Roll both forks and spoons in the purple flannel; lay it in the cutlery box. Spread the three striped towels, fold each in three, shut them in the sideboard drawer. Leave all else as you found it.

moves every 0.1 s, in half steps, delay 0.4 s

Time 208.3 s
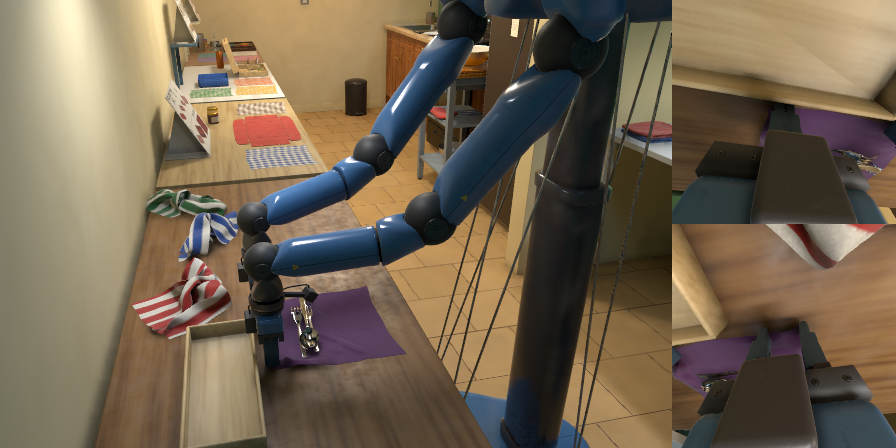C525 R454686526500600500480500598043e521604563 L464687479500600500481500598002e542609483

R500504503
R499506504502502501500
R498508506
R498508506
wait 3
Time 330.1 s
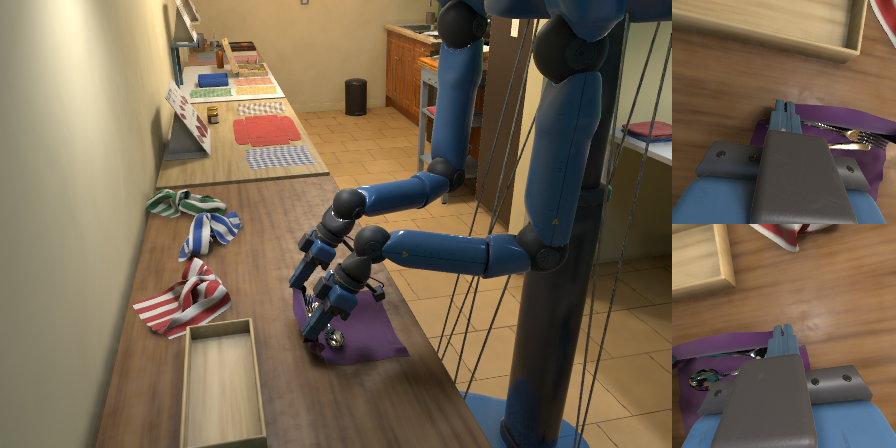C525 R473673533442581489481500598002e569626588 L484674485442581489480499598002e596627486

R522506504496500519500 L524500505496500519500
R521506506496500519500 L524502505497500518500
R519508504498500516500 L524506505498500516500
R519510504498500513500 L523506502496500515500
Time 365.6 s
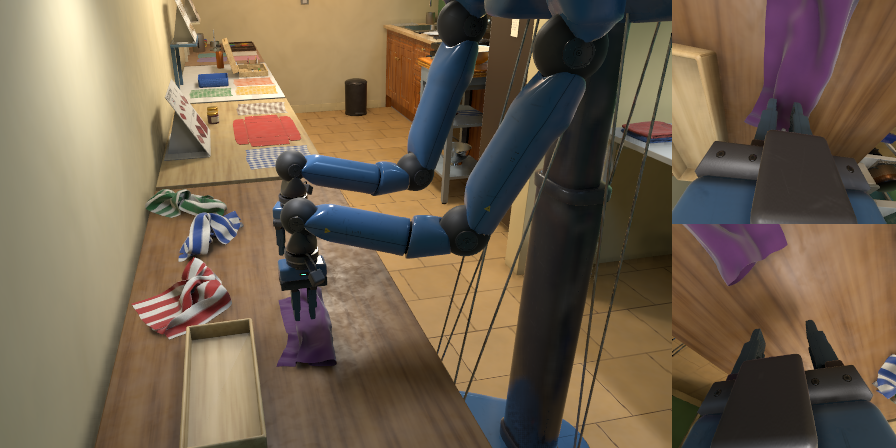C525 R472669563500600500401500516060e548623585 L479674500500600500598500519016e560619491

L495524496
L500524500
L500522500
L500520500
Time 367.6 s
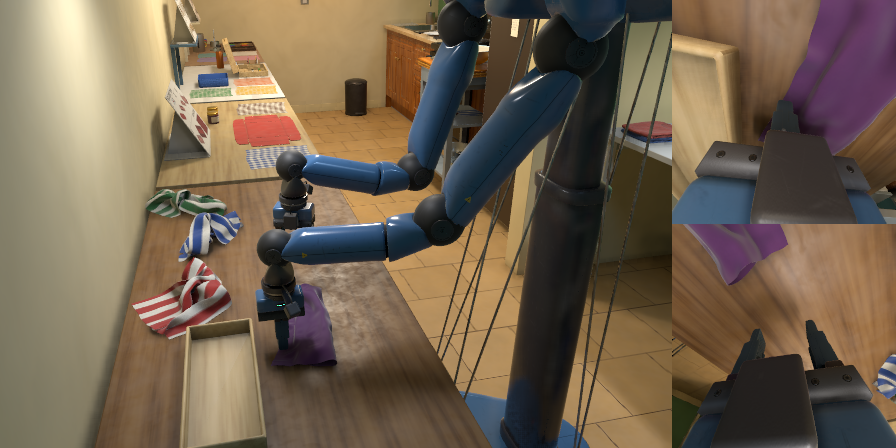C525 R473669563500600500401500516060e548623585 L468687494500600500598500520000e546612489

L494502498
L496502499
hold
hold
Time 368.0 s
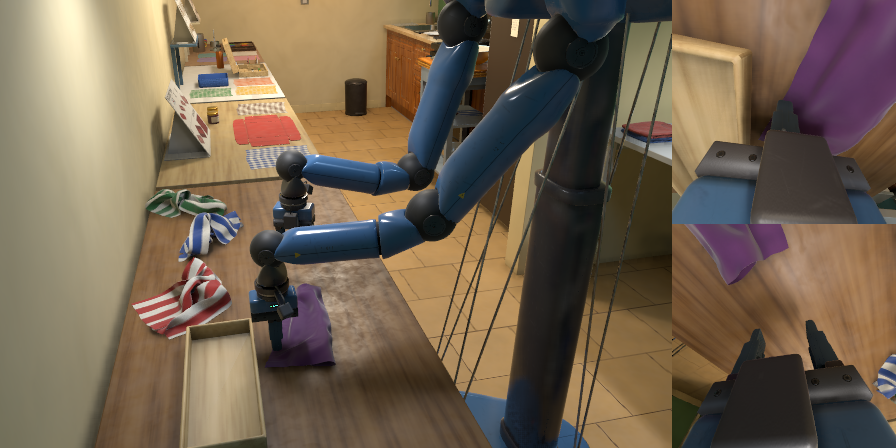C525 R473669563500600500401500516060e548623585 L465687493500600500598500520000e543610489

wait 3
L500500500
L500494500
L500484500
L502472501
L508462506
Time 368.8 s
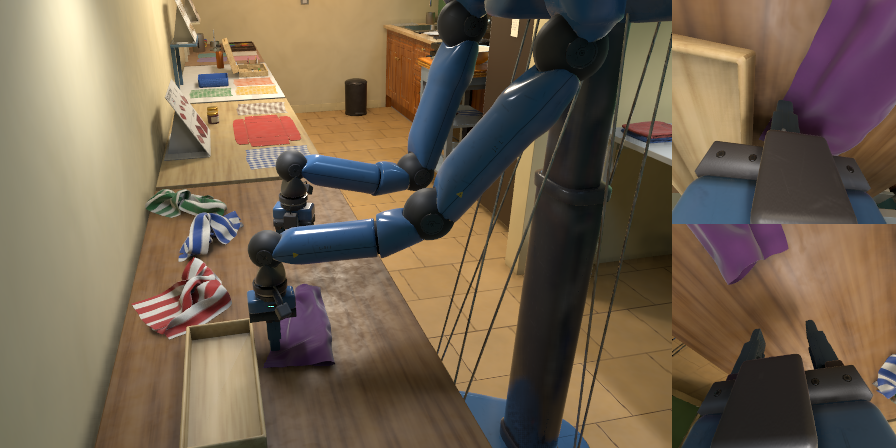C525 R472669563500600500401500516060e548623585 L464687493500600500598500520000e542610489

L516454515
L523456522
L531464526
L535476526
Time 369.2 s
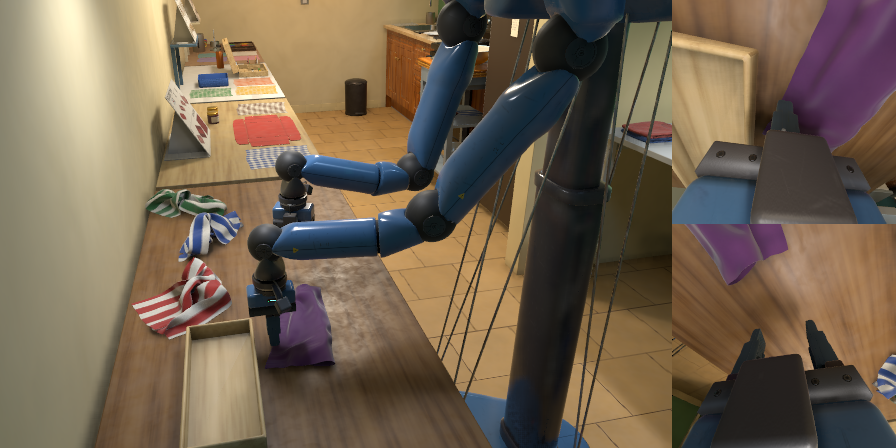C525 R472669563500600500401500516060e548623585 L465683493500600500598500520000e543610489

L535488526
L540496527
L544498528
L544498525
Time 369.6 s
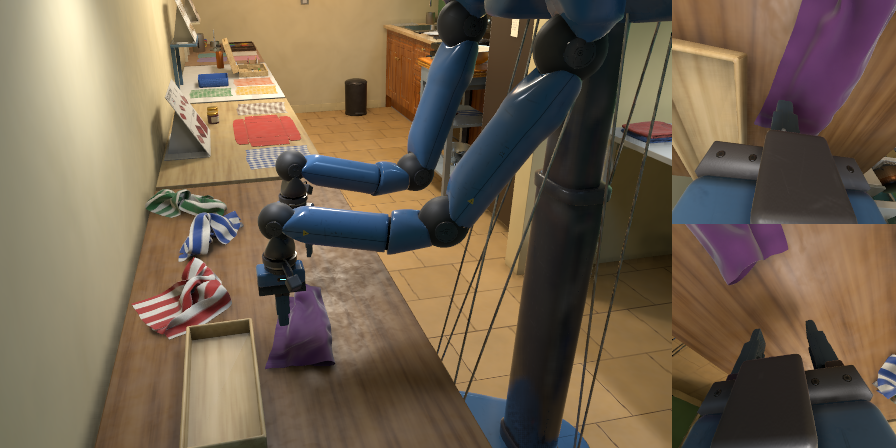C525 R472669563500600500401500516060e548623585 L470674498500600500598500520000e549614490

L540498523
L530500517
L517500510
hold
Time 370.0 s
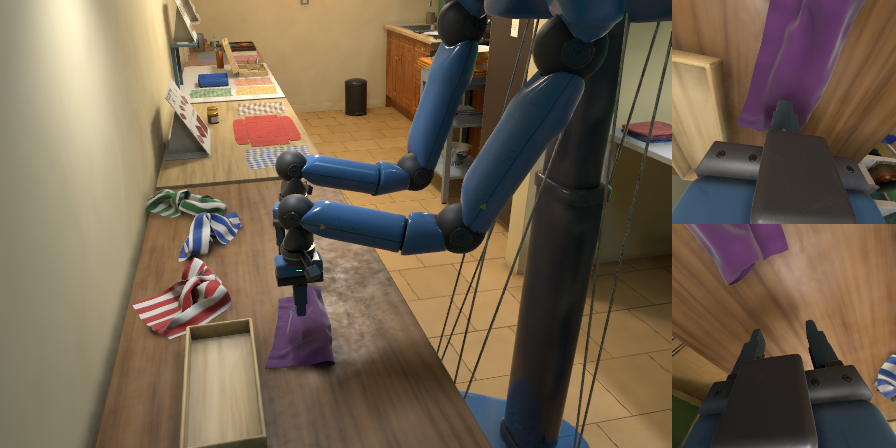C525 R472669563500600500401500516060e548623585 L479673504500600500598500520000e558618492

L502500501
hold
hold
L500500500500500500540
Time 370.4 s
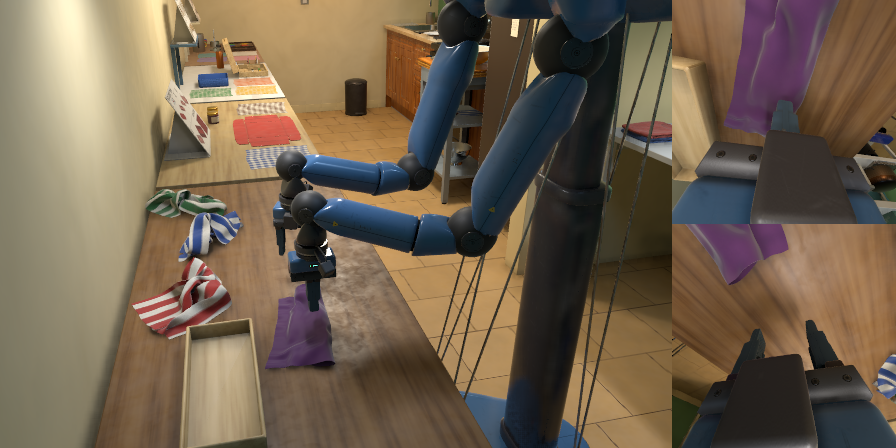C525 R472669563500600500401500516060e548623585 L485672507500600500598500520000e563621492

L500500500500500500540
L500498500500500500540
L500498500500500500540
L500500500500500500540
L503500500500500500540
L503500500500500500540
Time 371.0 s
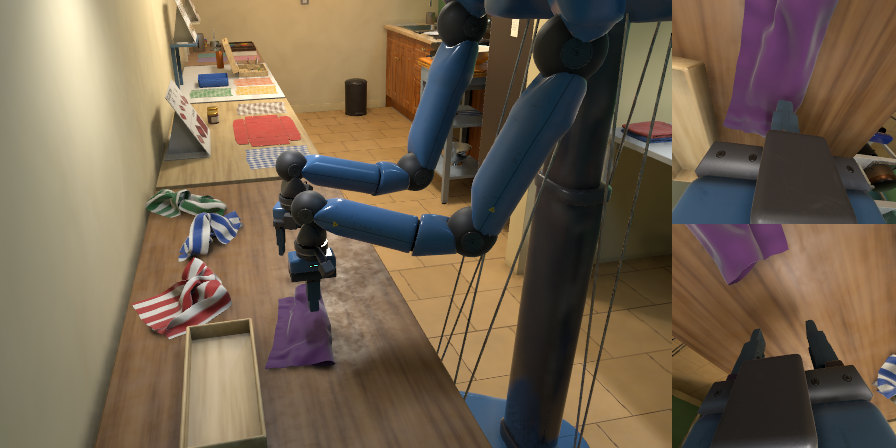C525 R472669563500600500401500516060e548623585 L485673507500600500598500520000e563621492

L500500500500500500537
hold
hold
hold
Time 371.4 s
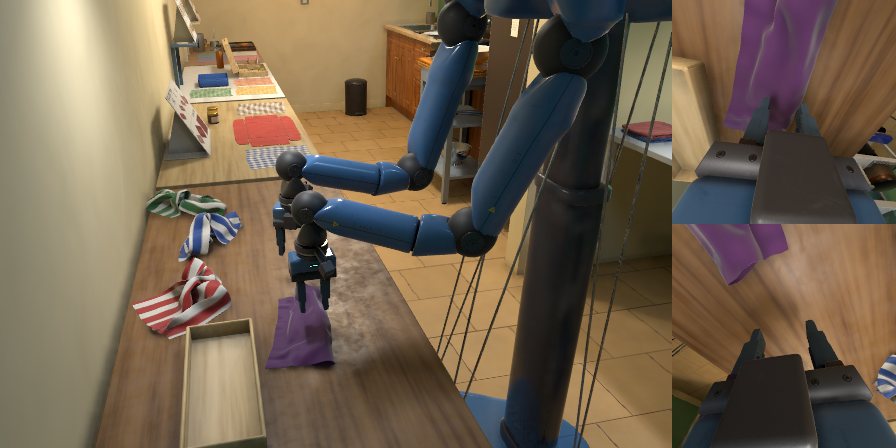C525 R472669563500600500401500516060e548623585 L485672507500600500598500520047e564621492

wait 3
L502502501
L500506503
L500512507
L500518510
L500522510
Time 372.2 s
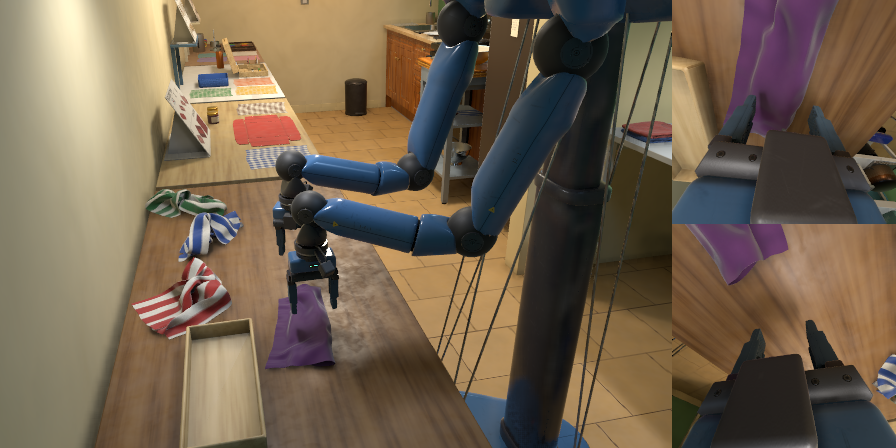C525 R472669563500600500401500516060e548623585 L485673507500600500598500520076e564621492

L501524508
L501524506
L500522503
L500520503
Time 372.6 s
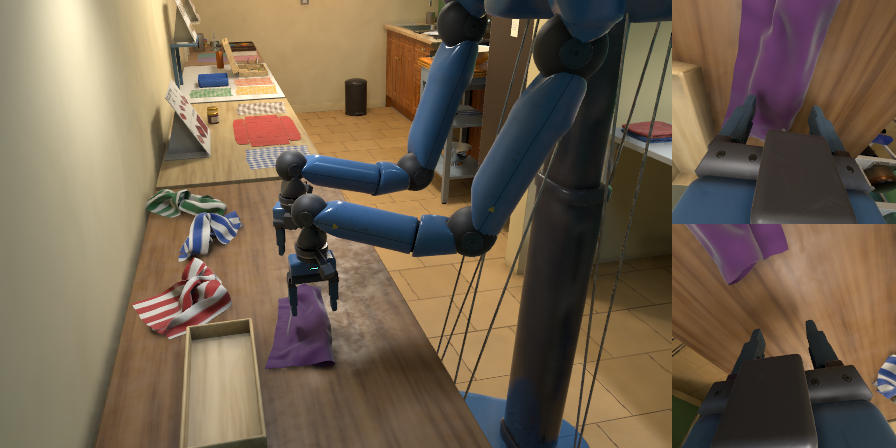C525 R472669563500600500401500516060e548623585 L485676509500600500598500520076e563621493

L500518503
L502518501
L500518500
L500516500
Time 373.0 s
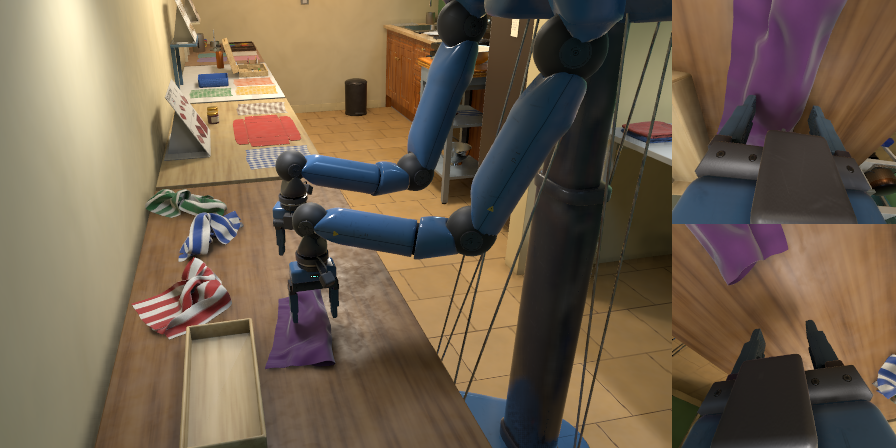C525 R472669563500600500401500516060e548623585 L485681510500600500598500520076e563621493

L500510500
L500508500
hold
hold
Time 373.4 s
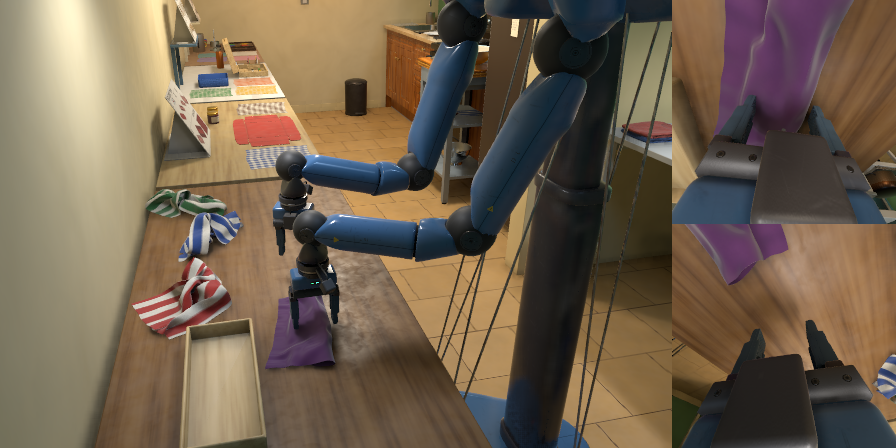C525 R472669563500600500401500516060e548623585 L485685510500600500598500520076e563621493

hold
hold
L502500501500500500497
hold
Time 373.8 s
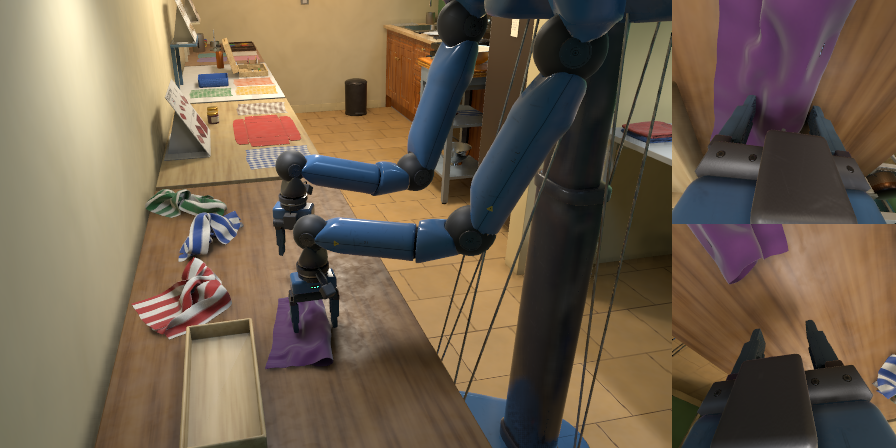C525 R472669563500600500401500516060e548623585 L485687510500600500598500520076e563621493

L500500500
hold
L500500500500500500497
hold
L500500500500500500497
hold
L501500498500500500497
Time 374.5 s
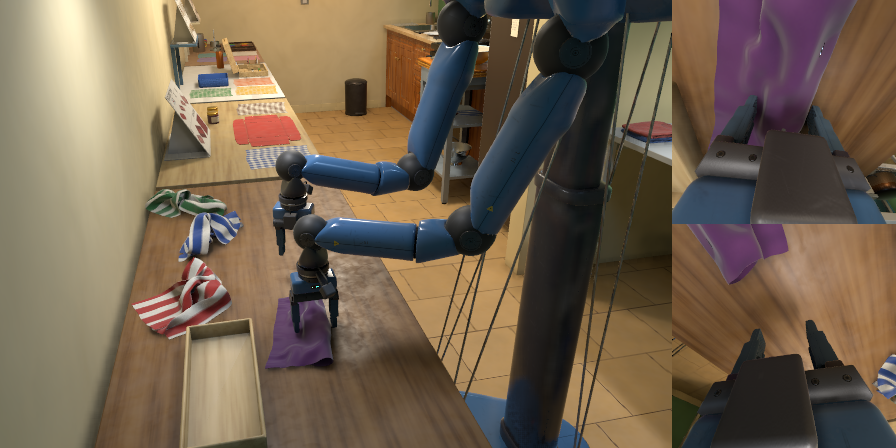C525 R472669563500600500401500516060e548623585 L485687510500600500598500520071e563621493

hold
L502500501500500500497
hold
L500500500500500500497
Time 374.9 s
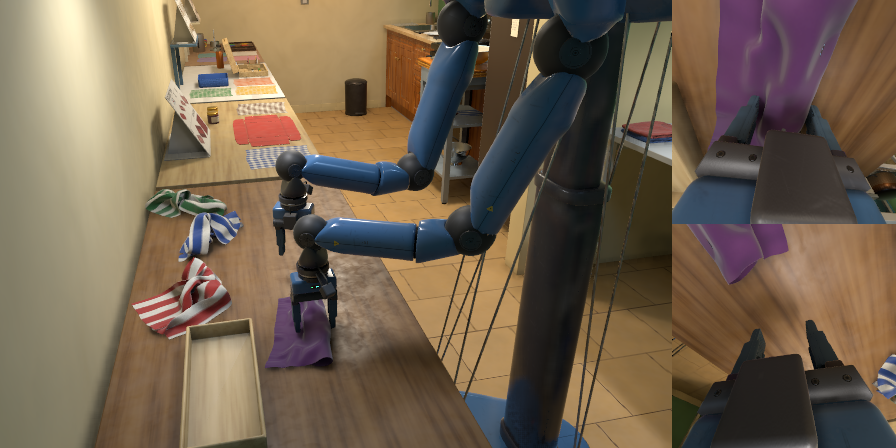C525 R472669563500600500401500516060e548623585 L485687510500600500598500520065e563621493

hold
L500500500500500500497
hold
L500500500501500498497
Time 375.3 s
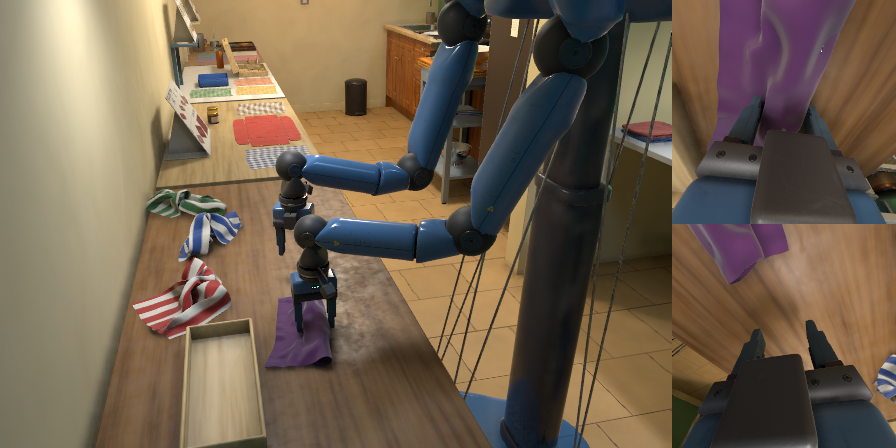C525 R472669563500600500401500516060e548623585 L485687510500600500598500520059e563621493

hold
L500500500500500500497
hold
L503500500500500500497
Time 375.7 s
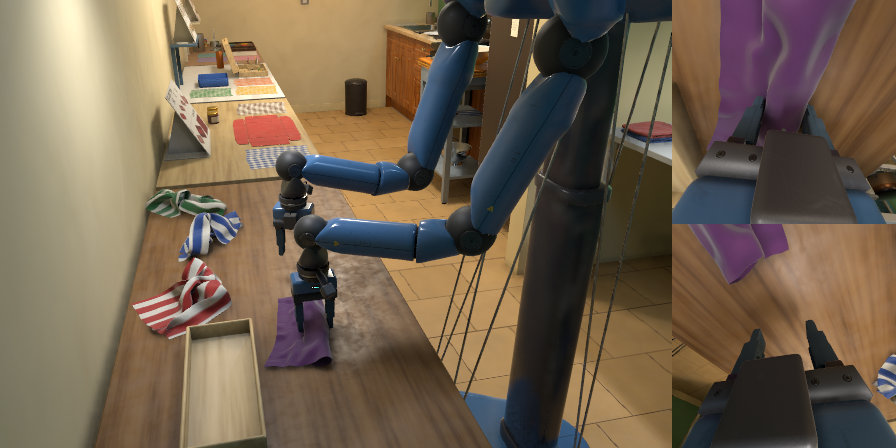C525 R472669563500600500401500516060e548623585 L485687510500600500598500520053e563621493

hold
L500500500500500500497
hold
L500500500500500500497
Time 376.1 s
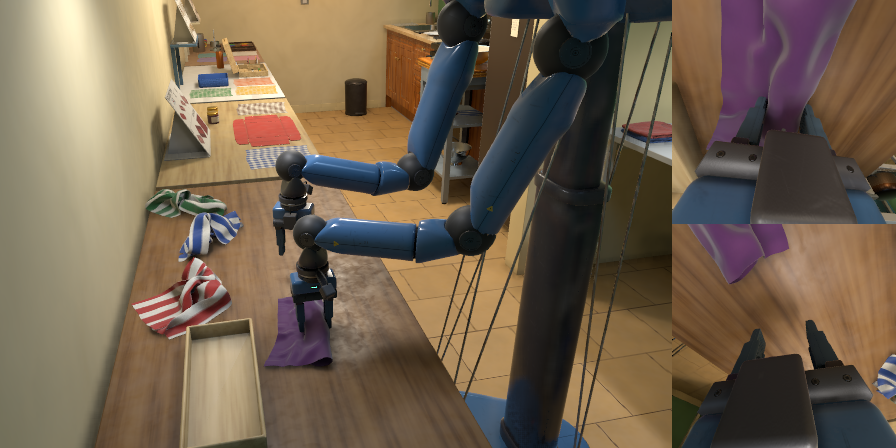C525 R472669563500600500401500516060e548623585 L485687510500600500598500520047e563621493

hold
L502500501498500499497
hold
L500500500500500500497
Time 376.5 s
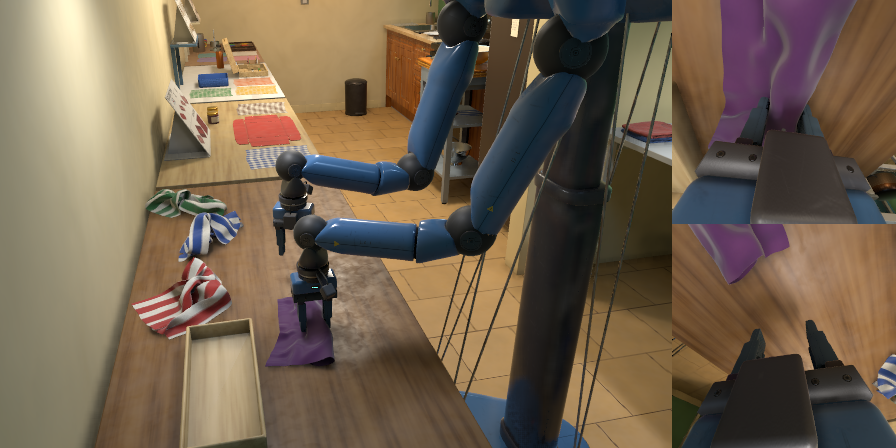C525 R472669563500600500401500516060e548623585 L485687510500600500598500520042e563621493

hold
L500500500500500500497
hold
L500500500500500500497
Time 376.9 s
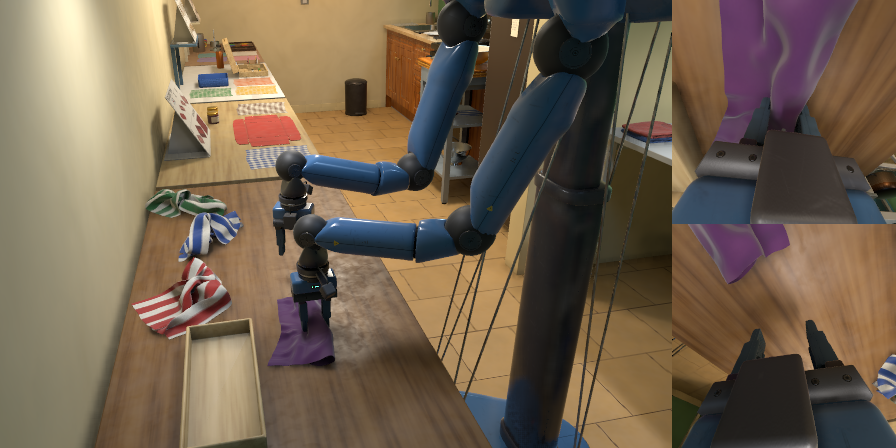C525 R472669563500600500401500516060e548623585 L485687510500600500598500520036e563621493

hold
L501500498500500500497
hold
L502500501500500500497
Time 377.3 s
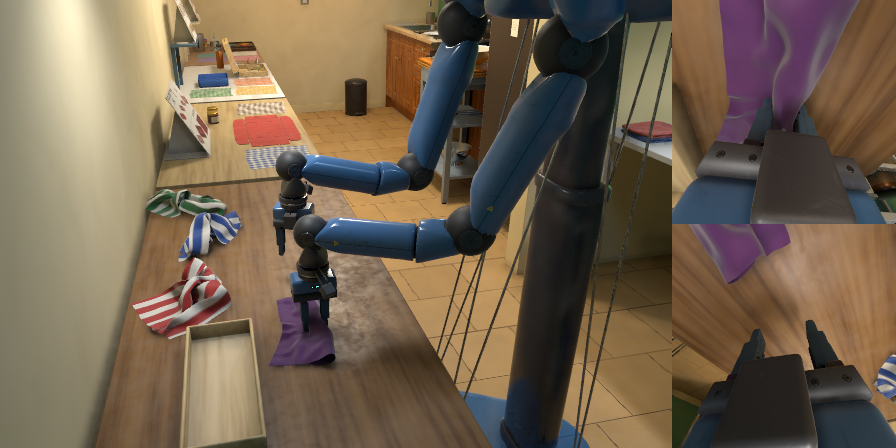C525 R472669563500600500401500516060e548623585 L485687510500600500598500520030e563621493

hold
L500500500501500498497
hold
L500500500500500500497
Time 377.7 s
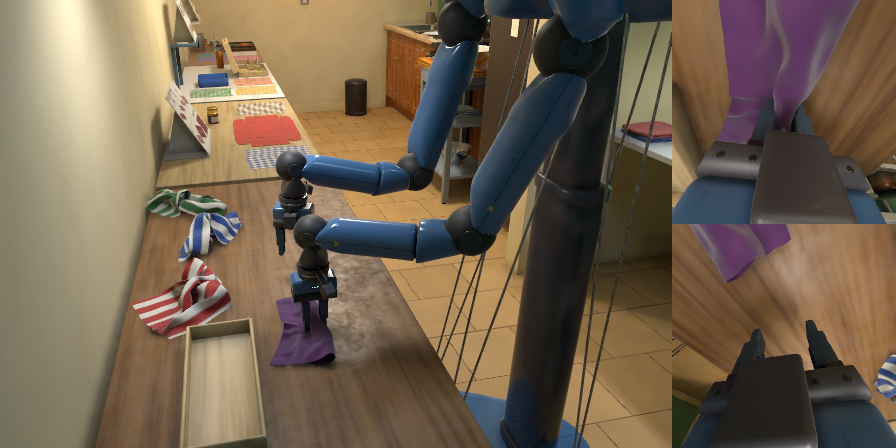C525 R472669563500600500401500516060e548623585 L485687510500600500598500520024e563621493

hold
hold
hold
hold
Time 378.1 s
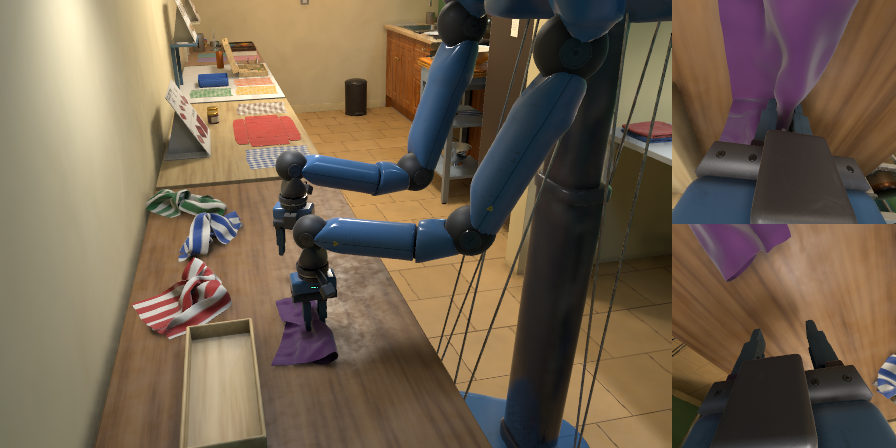C525 R472669563500600500401500516060e548623585 L485687510500600500598500520020e563620493

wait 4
L500498500
hold
L500496500500500500497
L500494500500500500496
L500494500500500500509
L500494500
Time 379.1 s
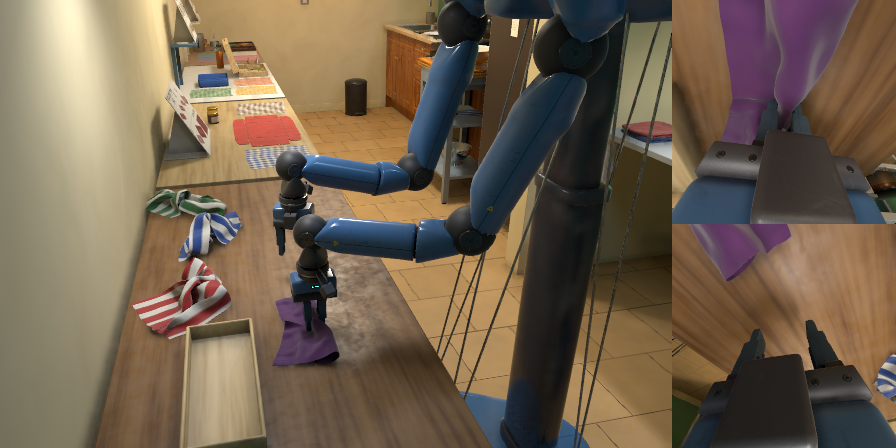C525 R472669563500600500401500516060e548623585 L485687510500600500598500520020e563621493

L500494500500500500497
L500494500
L500494500
L503496500
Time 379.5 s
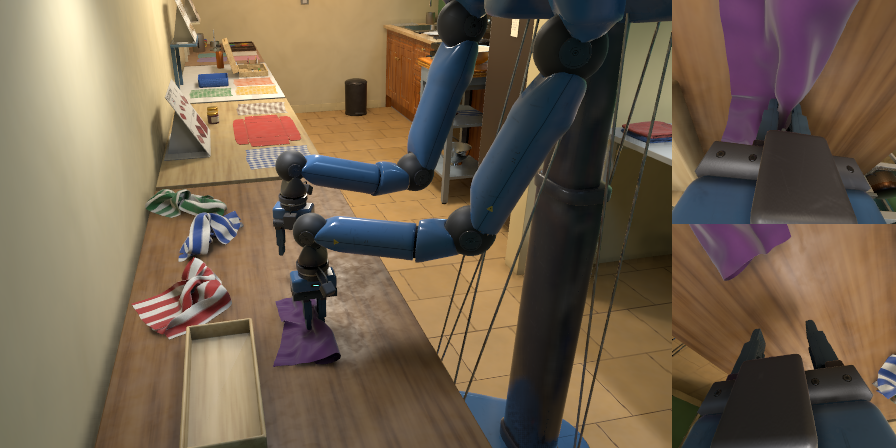C525 R472669563500600500401500516060e548623585 L485686510500600500598500520017e563621493

L502496501
L500498500500500500497
L500498500
hold
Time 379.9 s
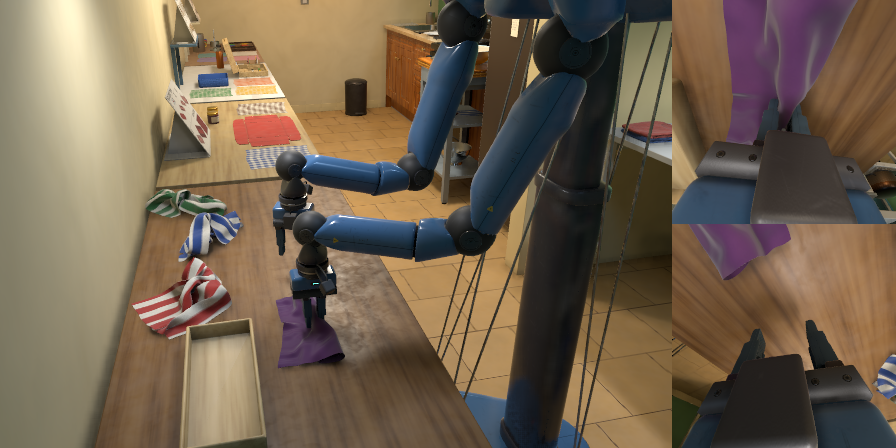C525 R472669563500600500401500516060e548623585 L485685510500600500598500520016e563621493

hold
hold
hold
hold
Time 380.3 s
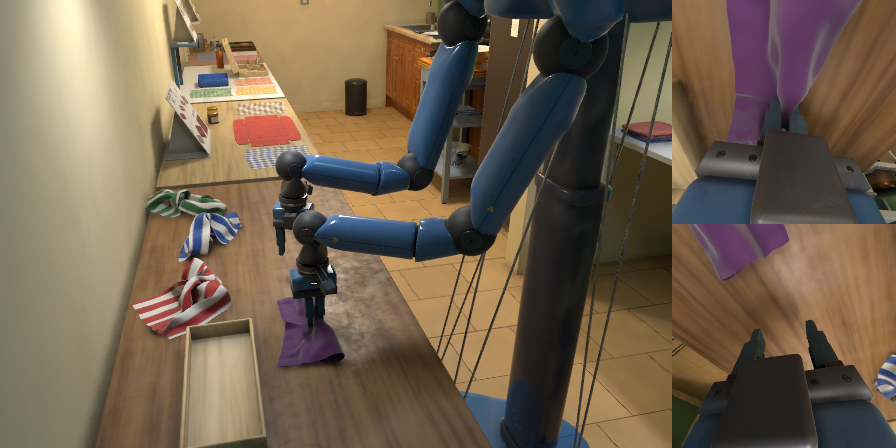C525 R472669563500600500401500516060e548623585 L485685510500600500598500520013e563621493

hold
L500496500
L500494500
L500492500
L500490500
L500488500
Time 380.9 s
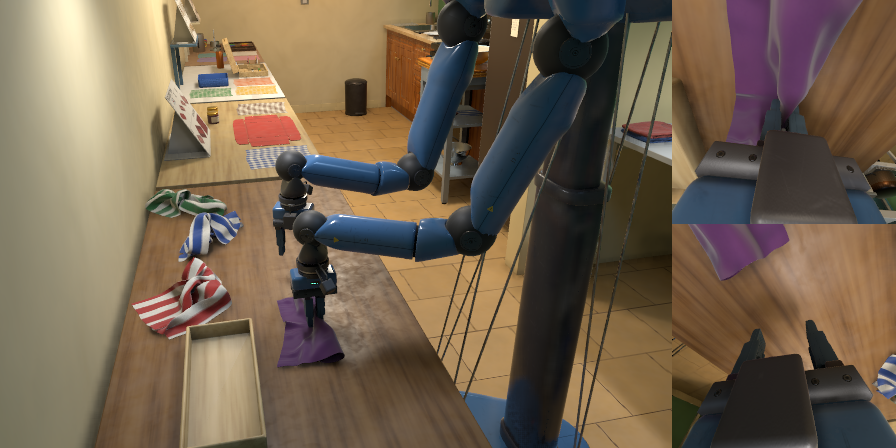C525 R472669563500600500401500516060e548623585 L485685510500600500598500520013e563621493

L500486500
L500486500
L502486501
L502486501
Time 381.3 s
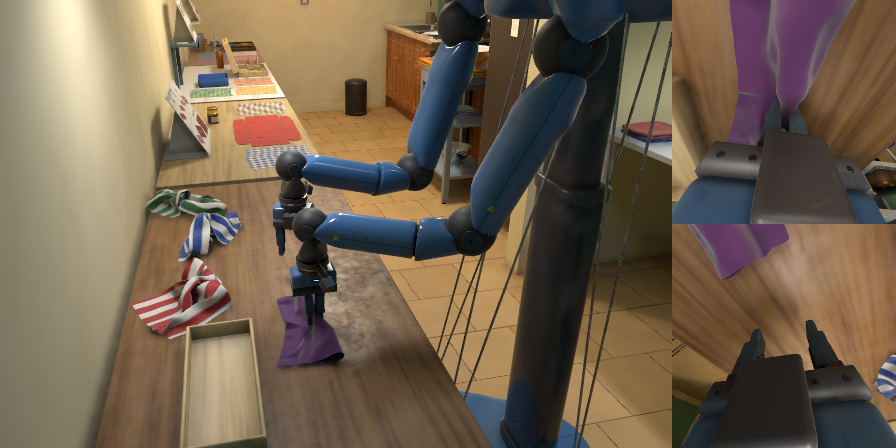C525 R472669563500600500401500516060e548623585 L485683510500600500598500520013e563621493

L501488498
L501492498
L500494500
hold
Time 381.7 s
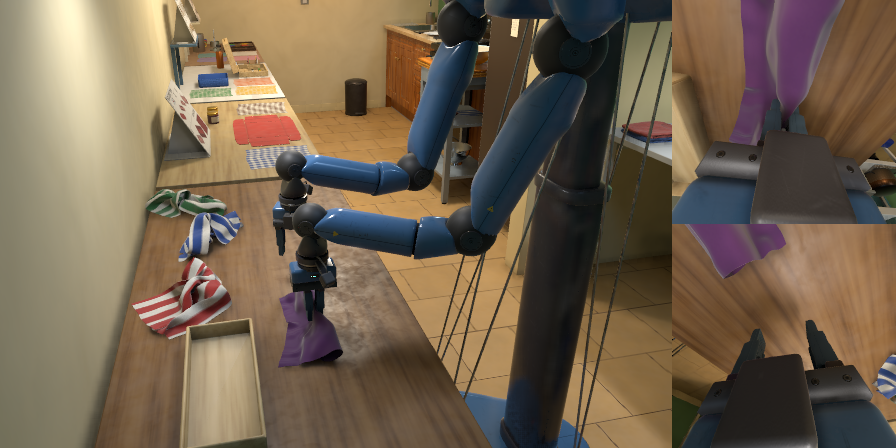C525 R472669563500600500401500516060e548623585 L485680510500600500598500520013e563621493

hold
hold
hold
R500498503499502502500 L500496500
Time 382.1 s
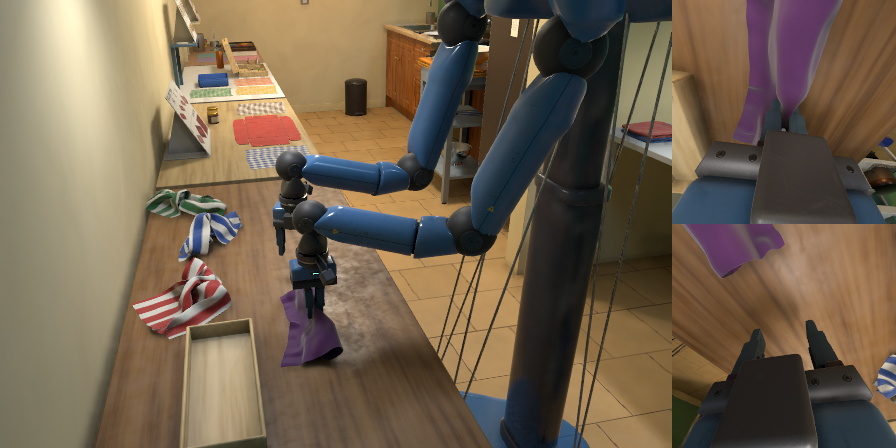C525 R472669563500600500401500516060e548623585 L485679510500600500598500520013e564621493

R502498507499504502500 L500492500
R504498511499506502500 L500486497
R504498515499510502500 L500480497
R503498520499514504500 L499478494
R504496525498516506500 L498478493
R504496528499518504500 L498478493
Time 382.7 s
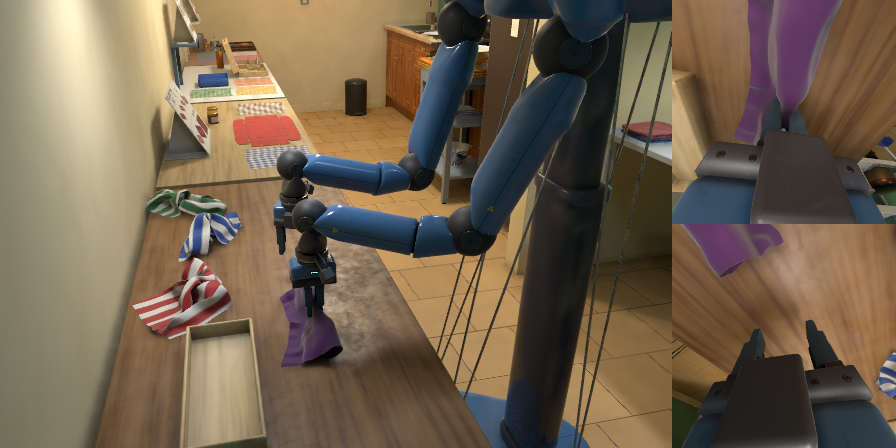C525 R473669564499600500402499518060e549623585 L485678510500600500598500520013e563621493

R500496530499518504500 L496480492
R499496532496522505500 L494484491
R500496533496524505500 L496484489499500502500
R498496536496524505500 L495484486
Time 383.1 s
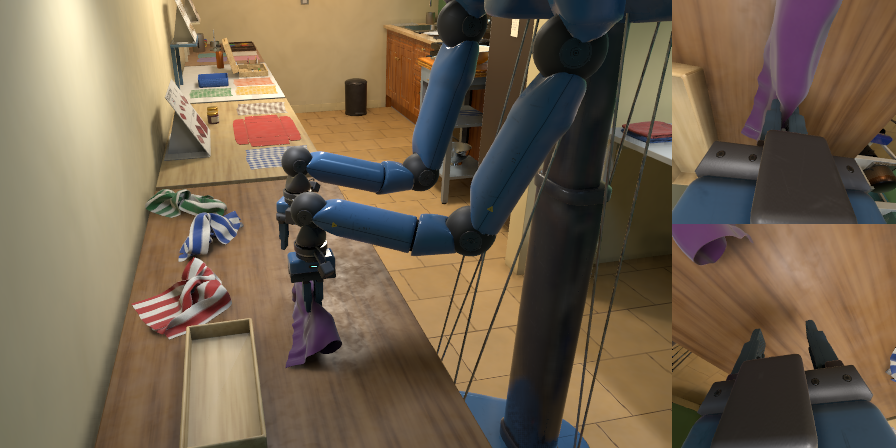C525 R473668569496600499404496529060e552624587 L485673509500600500598500520013e563621493

R498496539496526505500 L495486486499500502500
R497494540496526505500 L494488485
R496494542498526506500 L493488482500500503500
R494494545498526506500 L492488481
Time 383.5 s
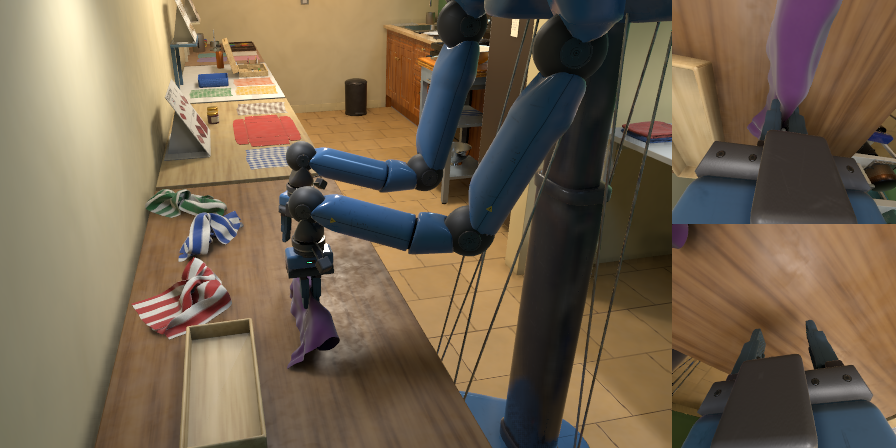C525 R473667577491600497412494547060e556625589 L483669506499600500598501520013e562620492

R495494546496524505500 L492492481499500502500
R495494544496522505500 L493494482
R496496539496520505500 L495494484
R497496528498514503500 L497496488
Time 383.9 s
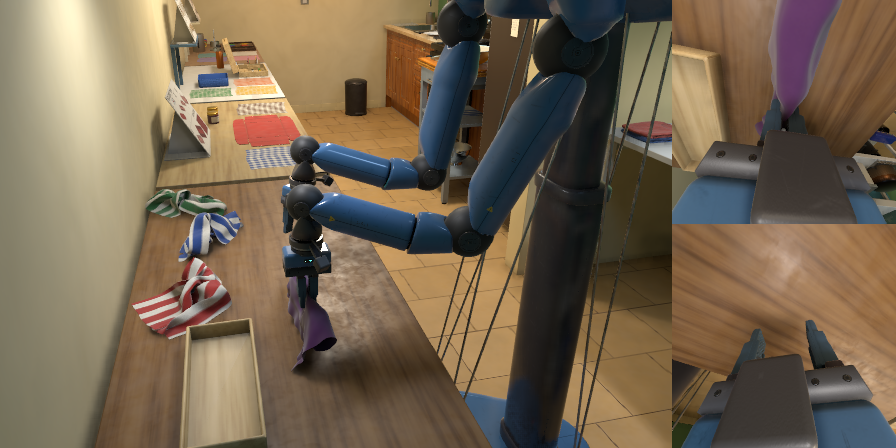C525 R472666587487599497424491564060e558625591 L482667502498600500598502520013e561620491

R498496516499508502500 L498498493499500502500
R500498507 L498498496
hold
hold
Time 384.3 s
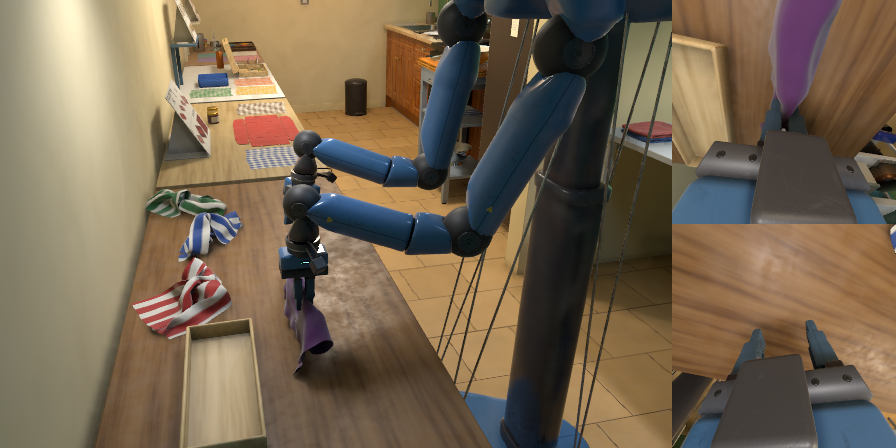C525 R471665595483598496434491575060e559625593 L480666499497600499598503520013e560620490

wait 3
L500498497
L499498492
L499498482
L496498475502500501500
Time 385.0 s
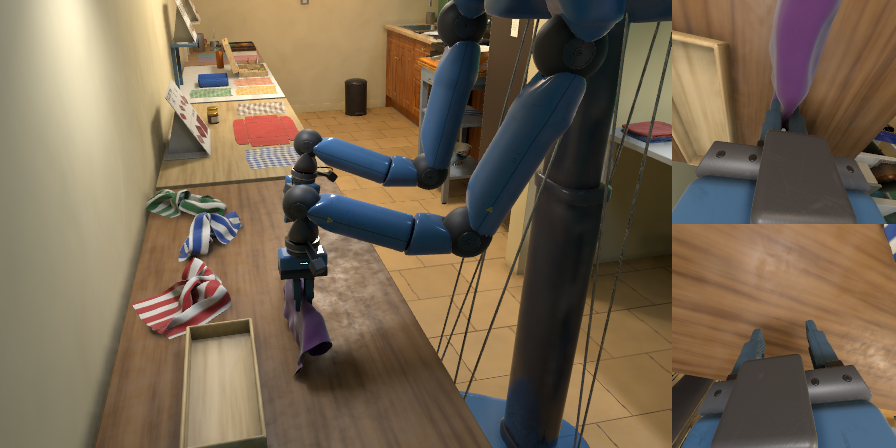C525 R471665596483598497435491576060e559625593 L480666498497600499598504520013e561620490

R500498500 L494498468500500503500
L494498465
L492498464499500502500
L490498463
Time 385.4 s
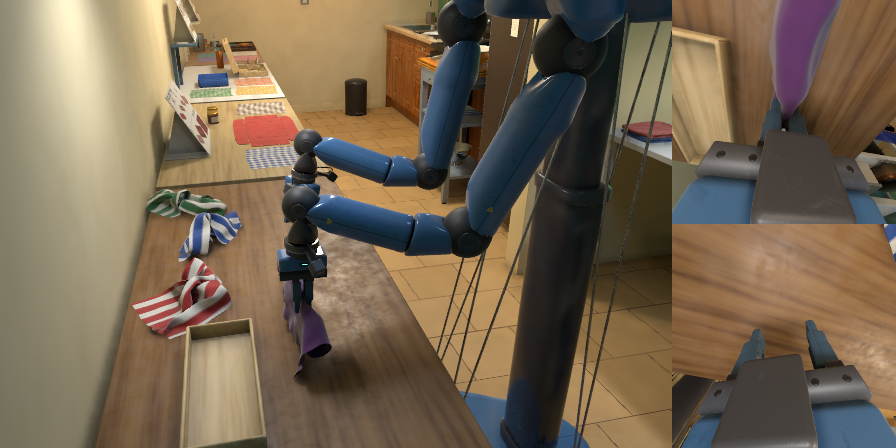C525 R471665596483598497435491576060e559625593 L479666496496600499598504520013e560620489

L489498464499500502500
L488498466499500504500
L488498466
L488498466499500502500
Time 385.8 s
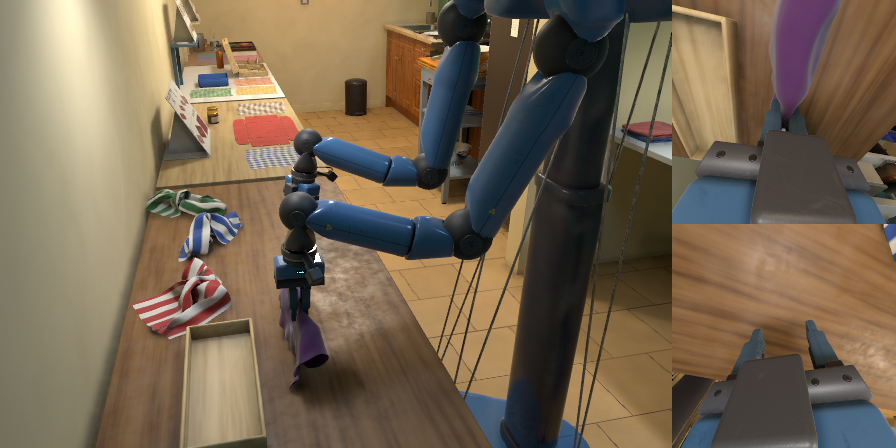C525 R471665596483598497435491576060e559625593 L478666488495600499598505520013e559619487

L488498463498500503500
L486498462499500504500
L483498462499500504500
L481498466499500504500
